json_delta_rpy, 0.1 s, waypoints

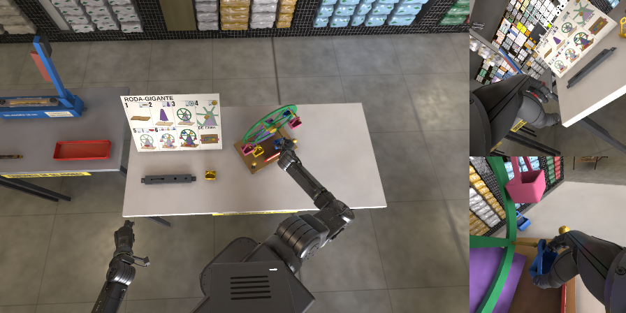R 384 -576 66, 74 -2 -67, -30 -91 -30, 47, tips 13 8 104, 20 67 105, 5 67 105, -9 36 47, -18 35 43. L 497 178 161, 37 -9 -93, -78 51 -36, 28, tips 13 -19 104, 20 -59 105, 5 -60 105, -8 -34 55, -18 -32 50. Base. Camera 158 -58 1228, 26 -25 -93, -67 -74 1

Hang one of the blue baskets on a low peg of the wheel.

{"right": {"position": {"x": 20.0, "y": -4.7, "z": 2.0}, "rotation": {"roll": 0.3, "pitch": -0.4, "yaw": 0.0}, "grip": 0.40, "thumb": {"thumb_x": 1.0, "thumb_y": 12.2, "thumb_z": -0.7}, "index": {"index_x": 0.0, "index_y": -6.7, "index_z": -0.1}, "middle": {"middle_x": -0.4, "middle_y": -6.8, "middle_z": -1.3}, "ring": {"ring_x": -0.3, "ring_y": -0.6, "ring_z": 0.6}, "little": {"little_x": 0.6, "little_y": -0.8, "little_z": 0.8}}, "left": {"position": {"x": 0.0, "y": 0.3, "z": -0.1}, "rotation": {"roll": 0.1, "pitch": 0.0, "yaw": 0.0}, "grip": 0.34, "thumb": {"thumb_x": 0.1, "thumb_y": 0.0, "thumb_z": 0.0}, "index": {"index_x": 0.0, "index_y": 0.4, "index_z": 0.1}, "ring": {"ring_x": -0.1, "ring_y": 0.3, "ring_z": -0.9}, "little": {"little_x": -0.6, "little_y": -0.1, "little_z": -0.3}}, "base": {"forward": 0.2, "left": -0.2, "turn_left": 0.0}}
